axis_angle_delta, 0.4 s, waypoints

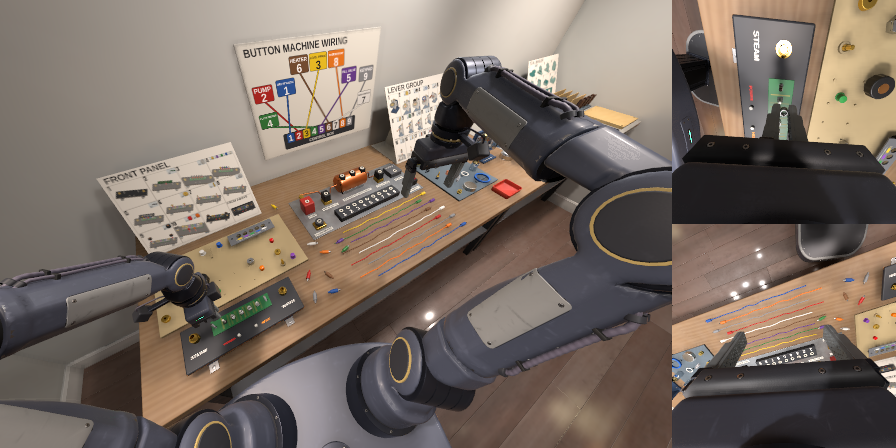R 380 -367 355, 0 0 -100, 0 100 0, 110. L 345 216 103, 0 1 -100, 97 24 0, 11. Base. Camera 46 -25 705, 62 -20 -75, -31 -95 0

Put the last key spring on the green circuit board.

right position: 0.1 0.0 0.0; rotation: -0.31 -0.95 0.00 0.1
left position: -0.5 -0.6 -2.4; rotation: -0.79 0.61 -0.09 0.3; gripper: 0.0
base: 0.0 0.0 0.0
